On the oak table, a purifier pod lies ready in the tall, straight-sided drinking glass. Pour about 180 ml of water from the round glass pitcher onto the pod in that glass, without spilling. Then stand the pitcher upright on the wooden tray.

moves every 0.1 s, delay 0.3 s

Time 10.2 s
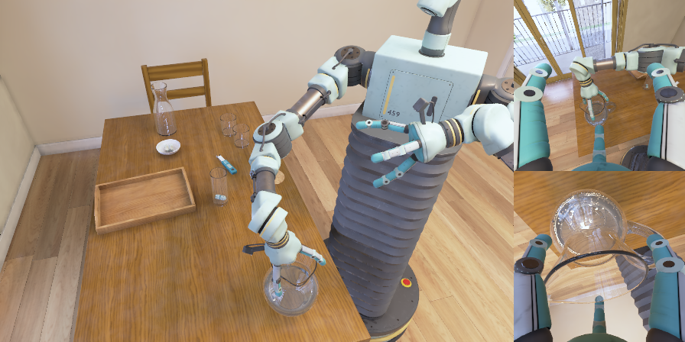C540 R525706396531594515548471583142t500418647i571541647m429541647e512644458 L566621410406535498483461591142t500582647i571459647m429459647e669633374

Rt500504500i497498500m503498500
Rt500505500i496498500m504498500
Rt500505500i496498500m504498500
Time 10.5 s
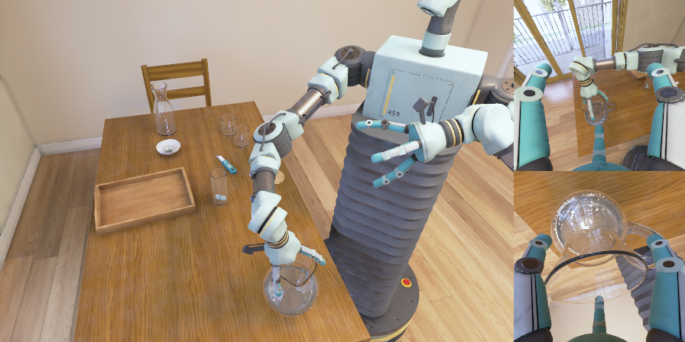C540 R525705396531594515548471583142t500421647i569540647m431540647e512644458 L566621410406535498483461591142t500582647i571459647m429459647e669633374

Rt500504500i496498500m504498500
Rt500503500i496498500m504498500
Rt500502500i497498500m499500500
Rt500502500i497498500
Rt500503500i497498500
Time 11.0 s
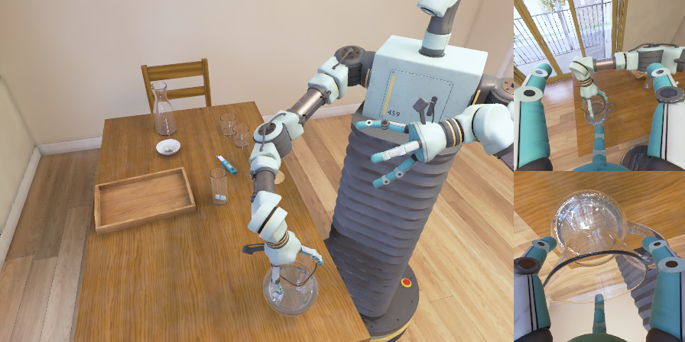C540 R525705396531594515548471583134t500425647i565537647m435538647e512644458 L566621410406535498483461591142t500582647i571459647m429459647e669633374

Rt500503500i497498500
Rt500503500i497498500
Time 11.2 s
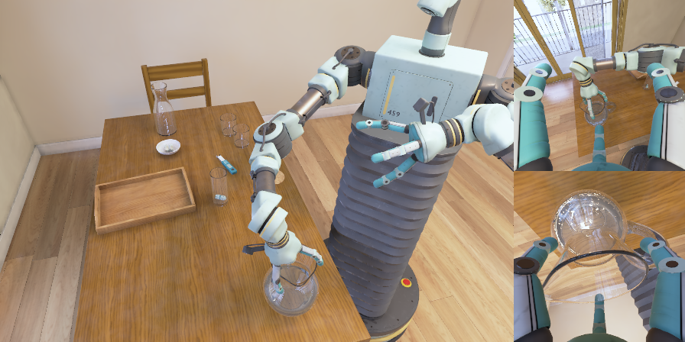C540 R525705396530594515548471583132t500426647i563536647m434538647e512644458 L566621410406535498483461591142t500582647i571459647m429459647e669633374

Rt500502500i497498500
Rt500502500i497498500
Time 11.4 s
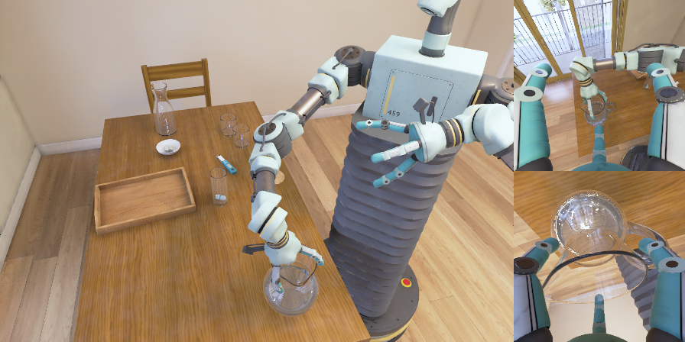C540 R525705396530594515548471583130t500429647i560535647m433538647e512644458 L566621410406535498483461591142t500582647i571459647m429459647e669633374

Rt500502500i497498500
Ri497498500
Rt500502500i497498500
Rt500498500i497498500
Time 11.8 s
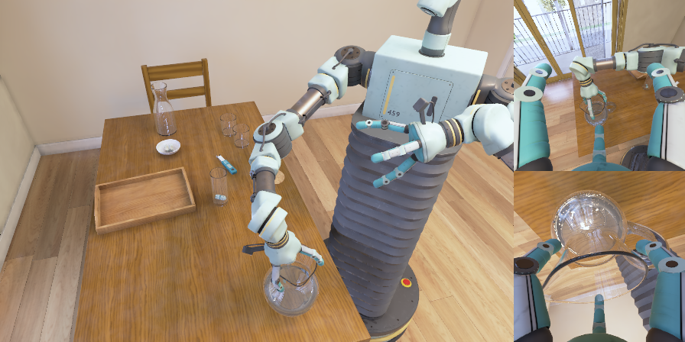C540 R525705396530594515548471583125t500432647i557533647m433538647e512644458 L566621410406535498483461591142t500582647i571459647m429459647e669633374

Rt500496500i497498500
Ri496498500
hold
Ri496498500
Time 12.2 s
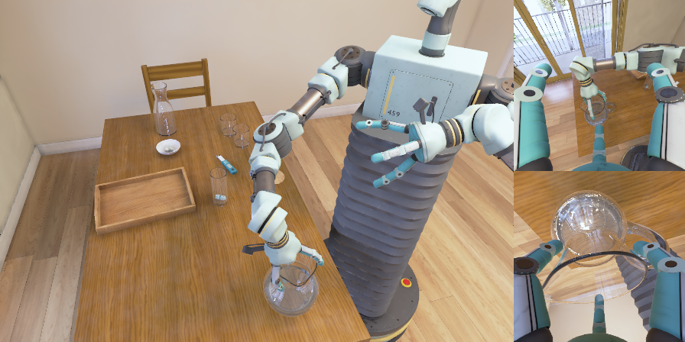C540 R525705396531594515548471583122t500432647i553531647m433538647e512644458 L566621410406535498483461591142t500582647i571459647m429459647e669633374

Ri496498500
hold
Rt500504500i497498500m505498501
Rt500513501i486492499m516491504
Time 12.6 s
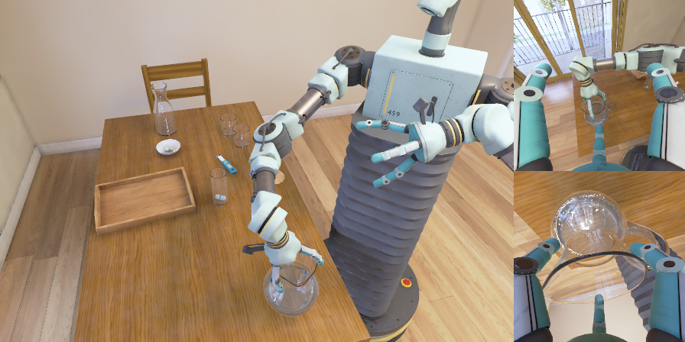C540 R525705396530594515548471583121t500429647i549528647m433538647e512644458 L566621410406535498483461591142t500582647i571459647m429459647e669633374

Rt500522501i474485496m529484504
Rt500525499i467481492m537479502
Rt500522499
hold
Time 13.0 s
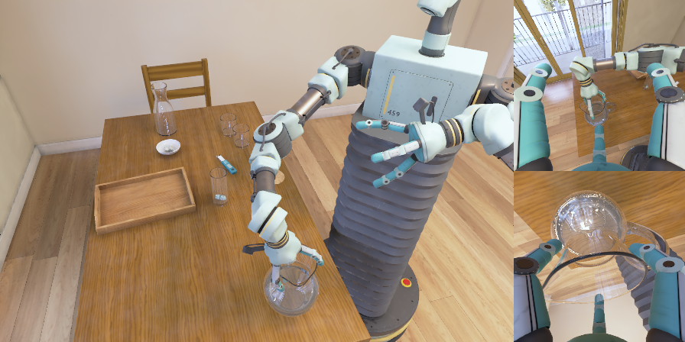C540 R525705396531594515548471582115t500435647i548528647m435537647e512644458 L566621410406535498483461591142t500582647i571459647m429459647e669633374

Ri467482493m534481502
hold
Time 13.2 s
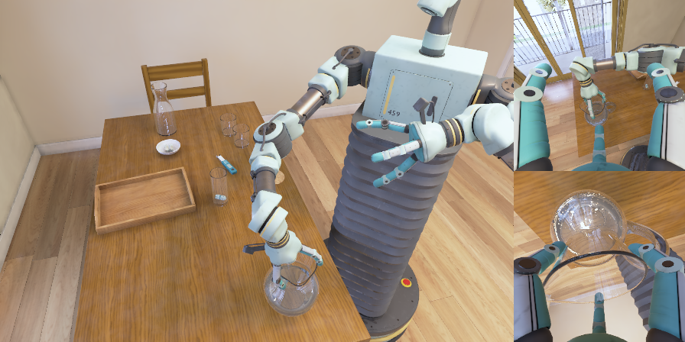C540 R525705396531594515548471582110t500439648i548527647m437536648e512644458 L566621410406535498483461591142t500582647i571459647m429459647e669634374

hold
R499491501
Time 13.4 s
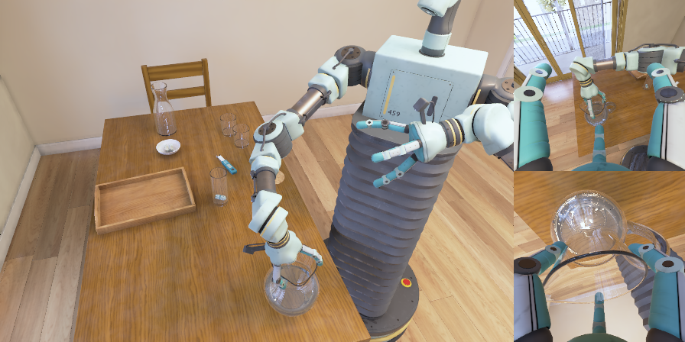C540 R525705396531594515548471582109t500439648i548527647m437536647e512644458 L566621410406535498483461591142t500582647i571459647m429459647e669634374

R498482502e499495499
R498468505500503500500e492489504
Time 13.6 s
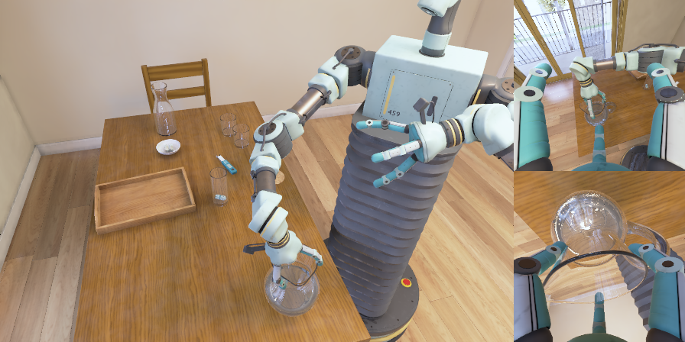C540 R525705396531594515548471582109t500439648i548527647m437536647e512644458 L566621410406535498483461591142t500582647i571459647m429459647e669634374

R498454509499507500500
R498446518499513500500
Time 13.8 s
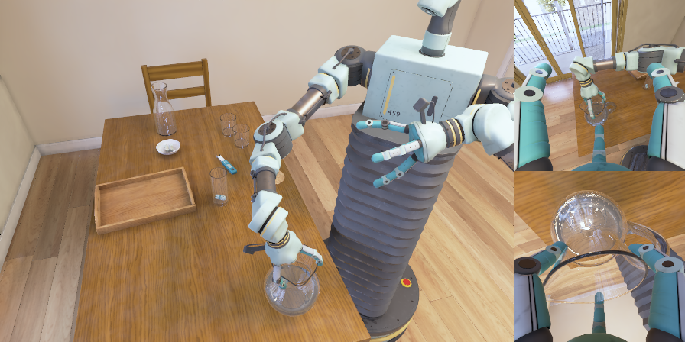C540 R525705396531594515548471582109t500439648i548527647m437536647e512644458 L566621410406535498483461591142t500582647i571459647m429459647e669634374

R496444527499518500500
R494456532500522500500
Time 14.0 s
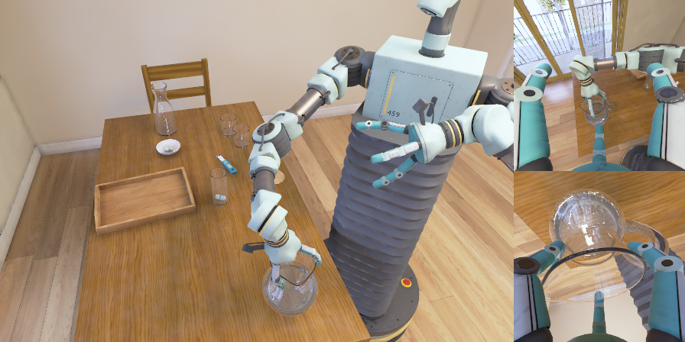C540 R524704397530594516549470582110t500436647i550523647m440534648e511644459 L565621409406535498483461591142t500582647i571459647m429459647e669634374

R493468533500523499500
R493482532501523499500
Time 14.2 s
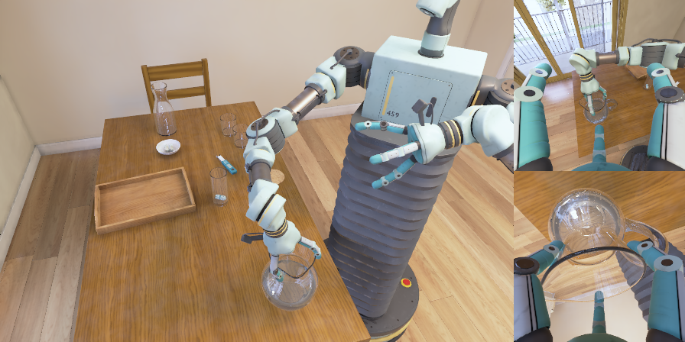C540 R524696398531594513554471579109t500436647i550523647m440534648e506641463 L565621409406535498483461591142t500582647i571459647m429459647e669633374

R493489532502523499500
R493491530502523499500
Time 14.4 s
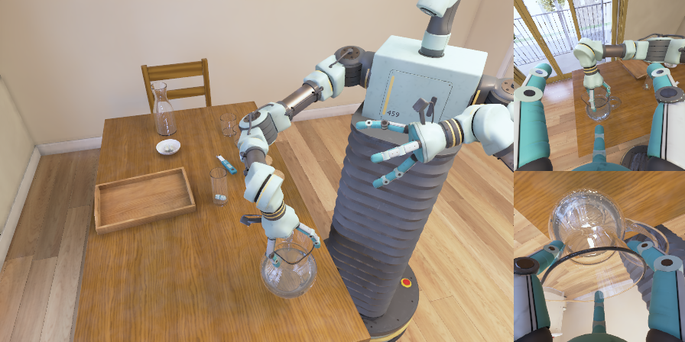C540 R523688403532594508564472572109t500436647i550523647m440534648e501640469 L566621410406535498484461591142t500582647i571459647m429459647e669633374

R493492530503523499500
R492493529504523498500e494516529
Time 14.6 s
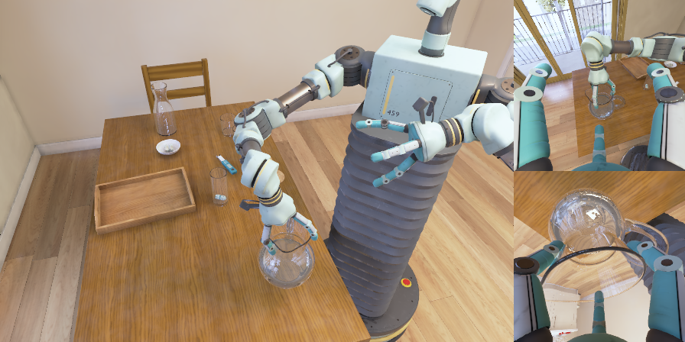C540 R522686409534594504573471562109t500436647i550523647m440534648e497642476 L565621410406535498483461591142t500582647i571459647m429459647e669633374

R491493528505523497500e496515527
R490494527506523496500e496512525
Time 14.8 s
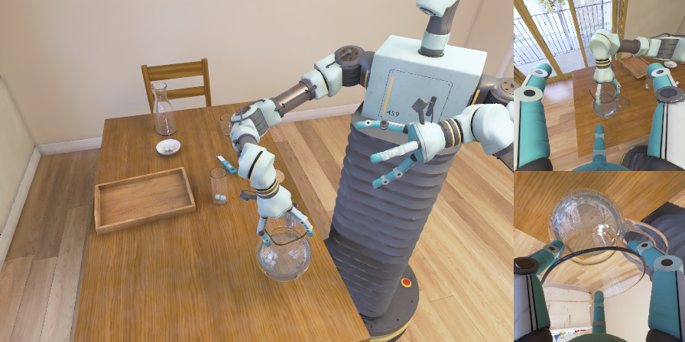C540 R520685414534594500580470551109t500436647i550523647m440534648e495645483 L565621410406535498483461591142t500582647i571459647m429459647e669633374

R488493525506522495500e495506525
R487494525507522494500e496505524
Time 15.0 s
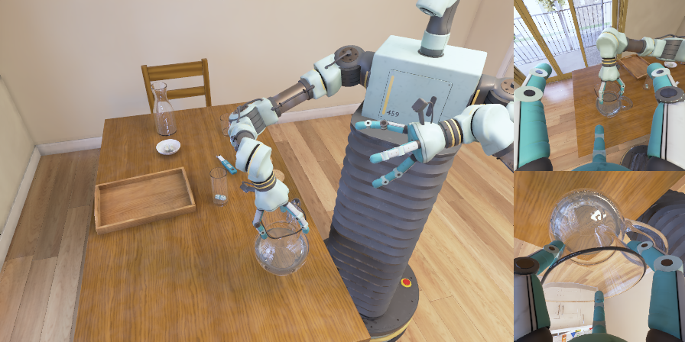C540 R519685418535594497586469539109t500436647i550523647m440534648e494647489 L565621410406535498483461591142t500582647i571459647m429459647e669633374

R486494525507521493500e496504524
R485494525507521491500e497504524
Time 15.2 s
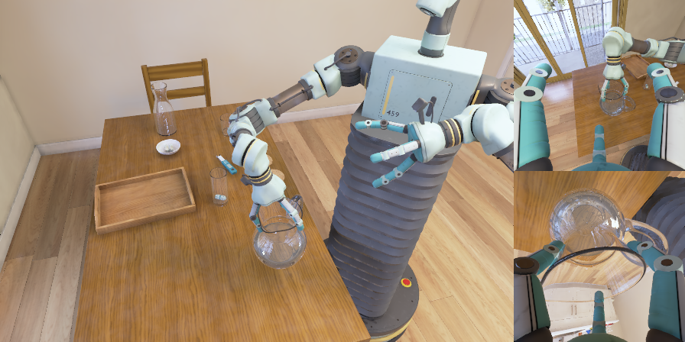C540 R517685423537593495590466526109t500436647i550523647m440534648e493651494 L565621410406535498483461591142t500582647i571459647m429459647e669633374

R484495525507521490500e497504524
R483495525507520490500e498504524
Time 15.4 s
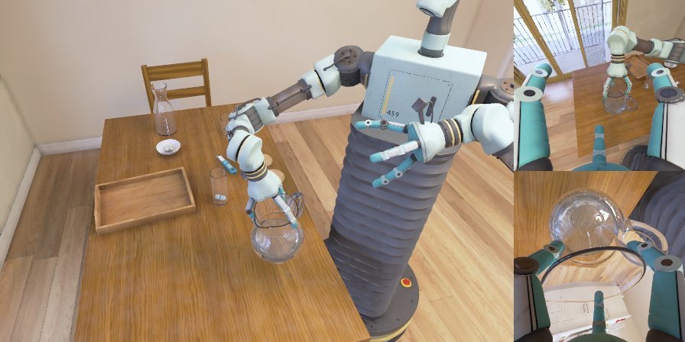C540 R514685427539592494592462513109t500435647i550523647m440534648e492652498 L565621410406535498483461591142t500582647i571459647m429459647e669633374

R483496526507520489500e499504525
R482496528506520488500e499504527
